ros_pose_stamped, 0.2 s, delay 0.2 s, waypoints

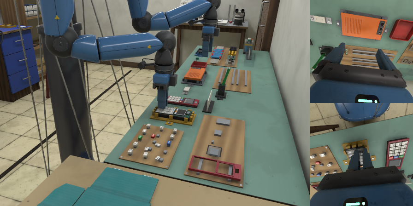R 334 -48 35, 0 0 -100, -5 100 0, 13. L 406 383 137, 0 0 -100, 0 100 0, 94. Base. Camera 608 -871 440, -31 85 -42, 93 35 2
right_pose: {position: {x: 0.3336, y: -0.0483, z: 0.0352}, orientation: {x: 0.023, y: -1.000, z: 0.000, w: 0.002}}
right_gripper: {position: 0.0135}
left_pose: {position: {x: 0.4055, y: 0.3826, z: 0.1369}, orientation: {x: 0.000, y: 1.000, z: 0.000, w: 0.001}}
left_gripper: {position: 0.0940}
base: {forward: 0.0000, left: 0.0000, turn_left: 0.000}

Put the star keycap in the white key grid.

right_pose: {position: {x: 0.3336, y: -0.0483, z: 0.0352}, orientation: {x: 0.026, y: -1.000, z: 0.001, w: 0.002}}
right_gripper: {position: 0.0195}
left_pose: {position: {x: 0.4073, y: 0.3825, z: 0.1369}, orientation: {x: 0.000, y: 1.000, z: 0.000, w: 0.000}}
base: {forward: 0.0001, left: -0.0004, turn_left: 0.001}
